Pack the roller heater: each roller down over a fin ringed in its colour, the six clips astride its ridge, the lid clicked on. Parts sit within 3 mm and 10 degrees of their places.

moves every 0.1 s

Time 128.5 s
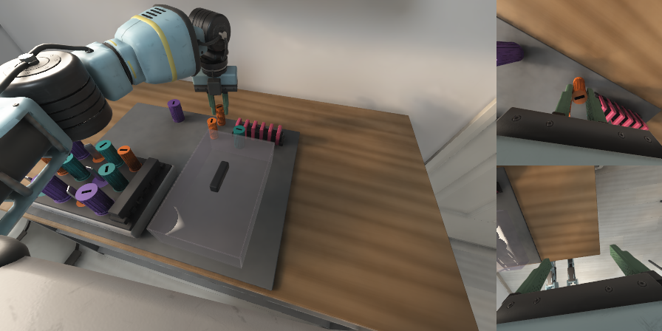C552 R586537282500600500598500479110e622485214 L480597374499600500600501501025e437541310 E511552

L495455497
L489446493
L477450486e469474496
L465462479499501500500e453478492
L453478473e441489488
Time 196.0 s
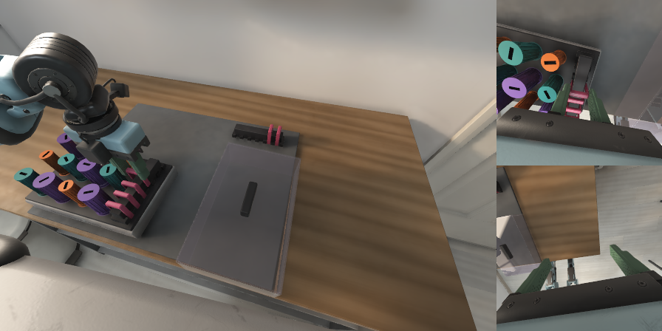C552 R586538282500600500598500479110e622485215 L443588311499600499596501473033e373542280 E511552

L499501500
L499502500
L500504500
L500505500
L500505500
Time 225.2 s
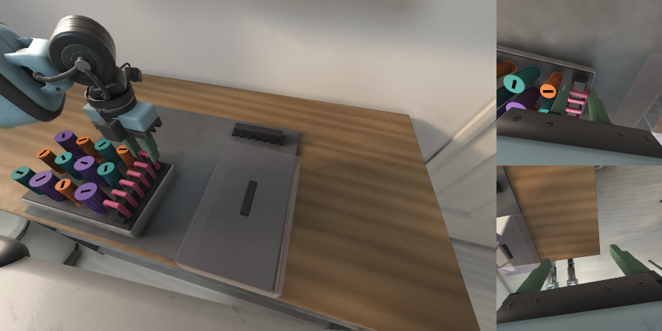C552 R586536282500600500598500479110e622484214 L445586322499600499597501474033e379543287 E511552

L500506500
L500506500
L500506500
L500505500
hold
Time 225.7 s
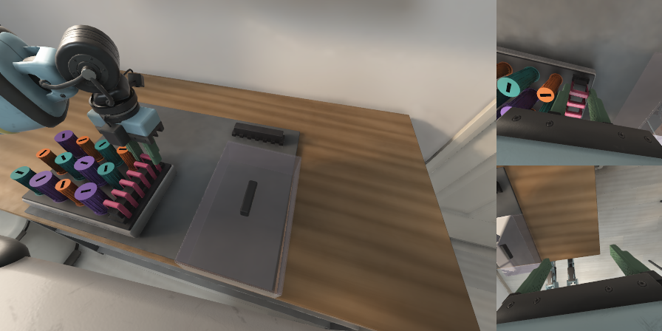C552 R586536282500600500598500479110e622484214 L445589322499600499597501474033e379544287 E511552

hold
L500502500500500500510
L500502500500500500506
L500501500
L500491500
L500478499500500500511
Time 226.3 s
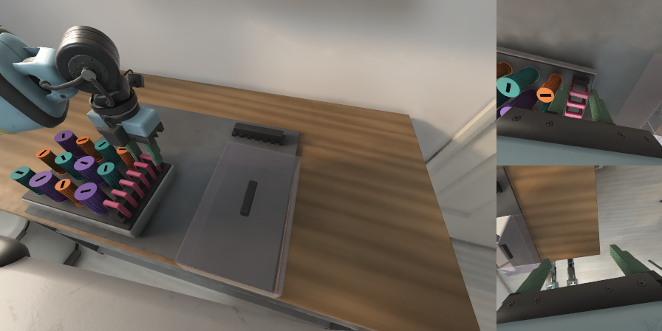C552 R586536282500600500598500479110e622484214 L445588322499600499597501474039e379543286 E511552

L509471495
L523469489
L537478483e525488521
L547491479e533491525
L552499476
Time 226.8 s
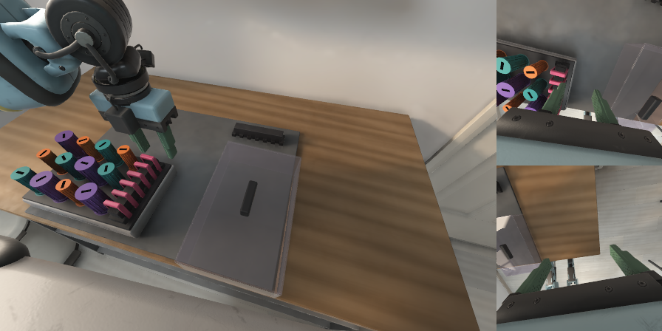C552 R586537282500600500598500479110e622484214 L460577315498600499597501474050e389538295 E511552

L553501475500499500500
L552501475
L552502475500500500500
L551501476e550495518
L549501477e549494514
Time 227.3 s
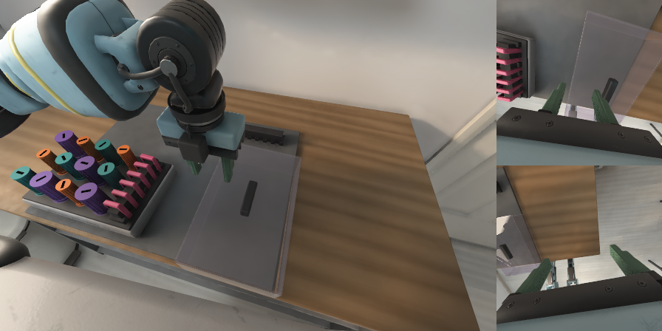C552 R586537282500600500598500479110e622484214 L488577302498600500597502475050e414537307 E511552

L541501481e543495509
L531501486
L518500492
hold
hold
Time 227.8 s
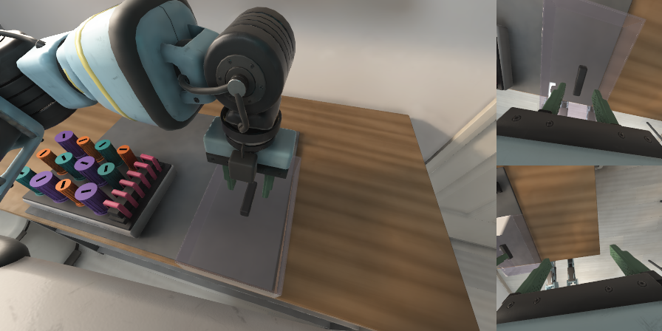C552 R586537282500600500598500479110e622484214 L502577296498600500597502475050e429536310 E511552

hold
hold
L501511502
L501522504
L501526504
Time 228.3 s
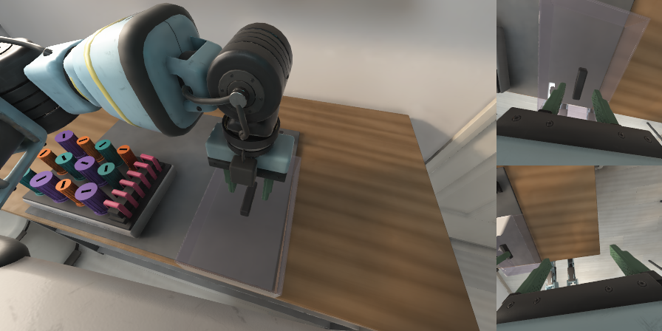C552 R586537282500600500598500479110e622484214 L502582297498600500597501475050e428539310 E511552

L500521502
L500514500
L500507500500500500460
L500503500500500500460
L500501500500500500460
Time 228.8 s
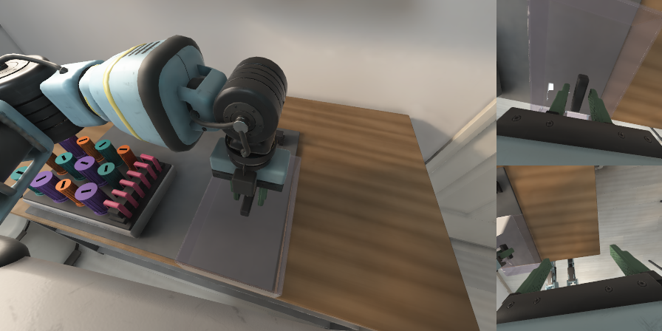C552 R586537282500600500598500479110e622484214 L502589297498600499597502475036e428543310 E511552

L500500500500500500471
hold
hold
L500497500
L500485499
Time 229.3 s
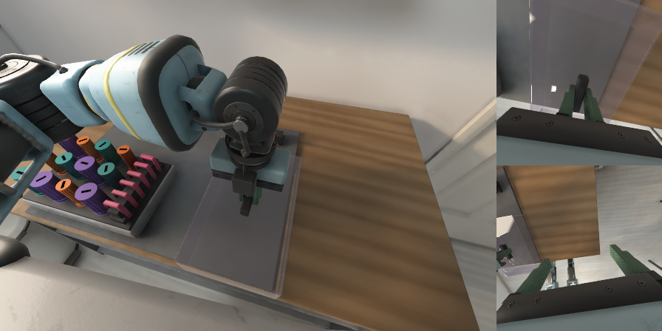C552 R586537282500600500598500479110e622484214 L502588297498600499597502475018e428542310 E511552

L500469500
L501452500e501462499
Re500501500 L499442500e500449495
L491441501501496500500e491446490
L481449503501489500500e481457488
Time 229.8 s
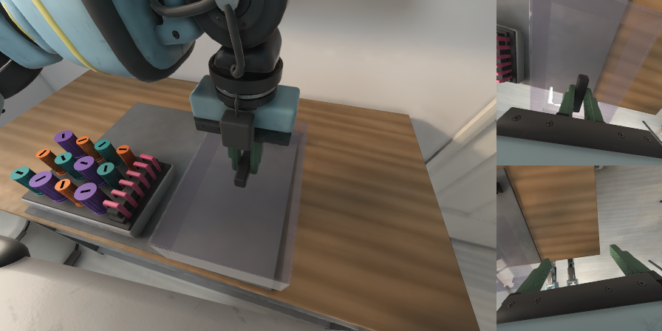C552 R586536282500600500598500479110e621484214 L500561298499600500598501479018e427522308 E511552

L462471507500480500500e464481488
L447488511500473500500e447495485
L439498512500469500500
L438500511500468501500
L438499511500468501500
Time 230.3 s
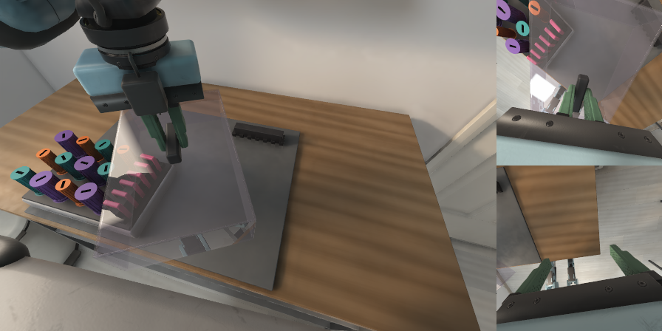C552 R586536282500600500598500479110e622484214 L471556303499600499595502531018e400519299 E511552

L439499511501468501500e447507468
L439499512501469500500e450509464
L439499512501469500500e456511463
L438499512500468500500e460514462
L439499512500468501500e466513463
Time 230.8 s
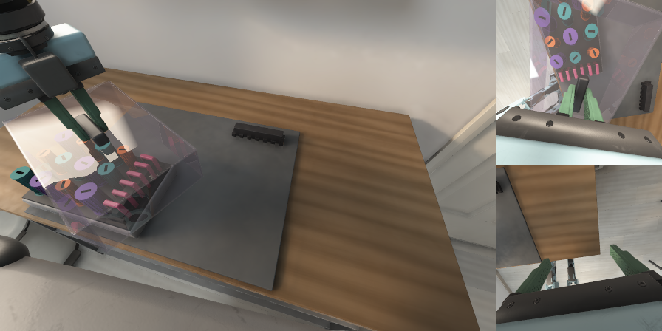C552 R586536282500600500598500479110e622484214 L437556309499600500561501579018e374525279 E511552

L439503511500469501500
L444508511501471501500
L462526508502479501500
L482543505503489501500
L495543503504496501500
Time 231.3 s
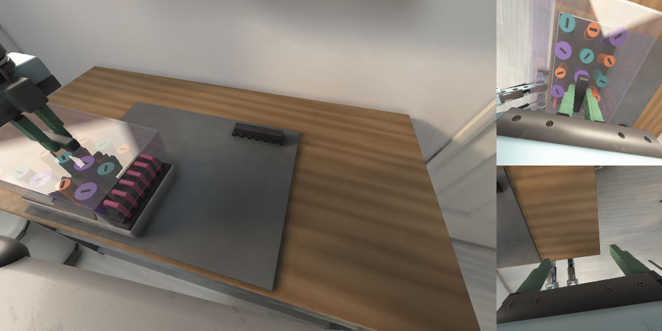C552 R586536282500600500598500479110e622484214 L417567312498600502527499596018e363534263 E511552

L500531501503499501500
L501515500
hold
L500500500
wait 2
L499501500
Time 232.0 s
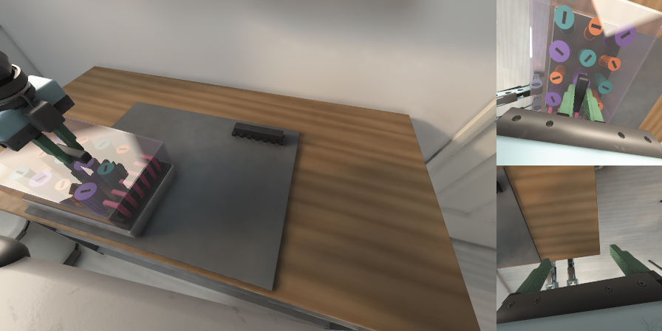C552 R586536282500600500598500479110e622484214 L417575313497600504526497596018e361536261 E511552

L498503500500500499500
L499505500
L500505501
L499502502
L498500504
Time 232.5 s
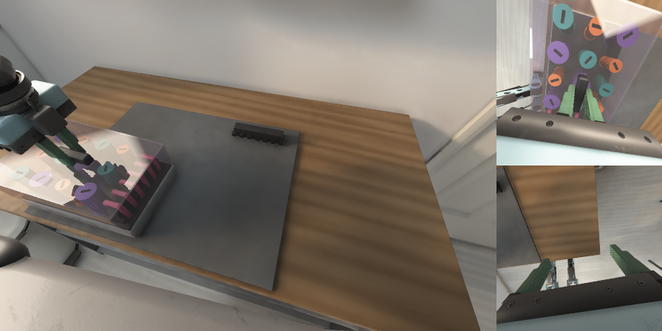C552 R586536282500600500598500479110e622484214 L416577313498600504526497596018e361537260 E511552

L497499505
L498501505499500500500
L498502504498500500500
L498503503498500500500
L499504502499500500500
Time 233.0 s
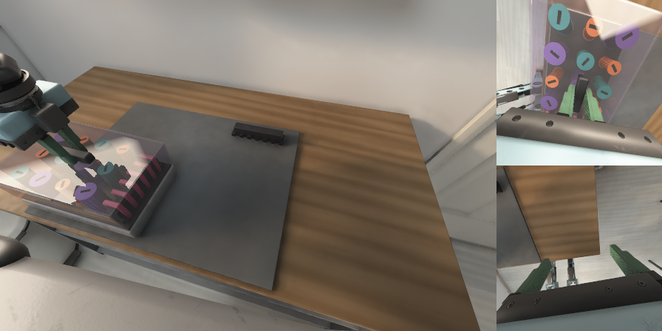C552 R586536282500600500598500479110e622484214 L415579314499600500526500597018e361537262 E511552

L499504501
L500505500500500501500
L500506500
L500507500
L500509500
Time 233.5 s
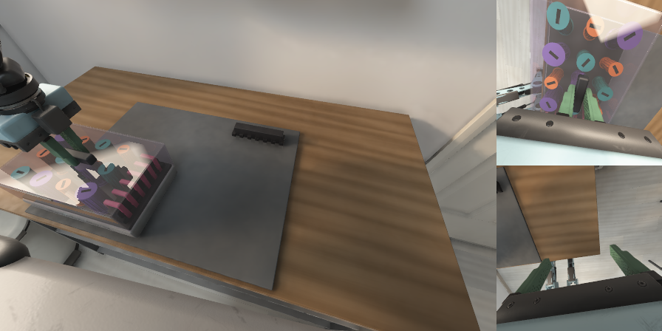C552 R586536282500600500598500479110e622484214 L415580315500600499526501597018e361537262 E511552

L500511500
L501513501
L501515501
L500500501500500500500
hold
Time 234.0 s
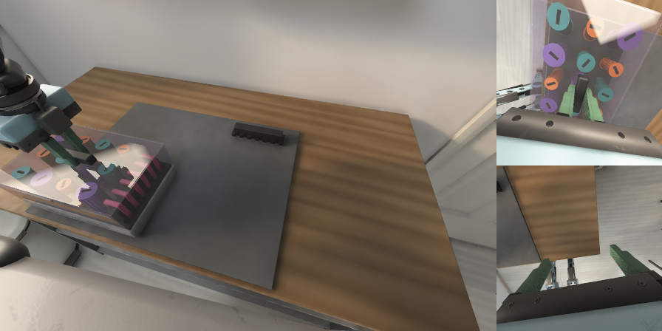C552 R586536282500600500598500479110e622484215 L415580315500600500526501597018e361537262 E511552

L501500501
hold
hold
hold
L501499501
L501498501500500501500
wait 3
L500499500500500500500
hold
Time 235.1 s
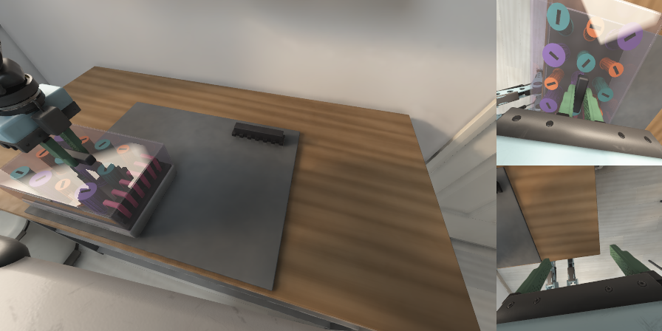C552 R586536282500600500598500479110e622484214 L415580314499600499526501597017e361537261 E511552

hold
hold
L501500500500500500527
hold
hold
hold
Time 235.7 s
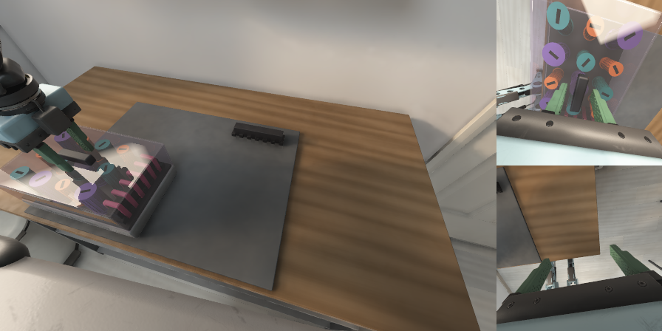C552 R586536282500600500598500479110e622484214 L415580314500600500526501597044e361537262 E511552

L499494500
L499477500
L493462502500503501525
L476455506500508501500
L466459508500510500500
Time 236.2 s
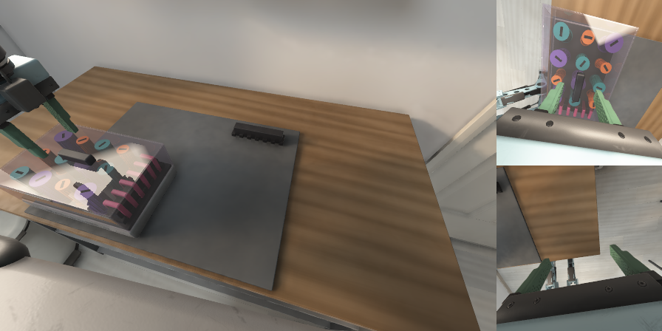C552 R586536282500600500598500479110e621484214 L411566316499600500531501595064e362535262 E511552

L470472506500508500500
L478484505500506501500
L483489504500505501500
L483489504500505501500
Re500500500 L482489504500505501500e499492495
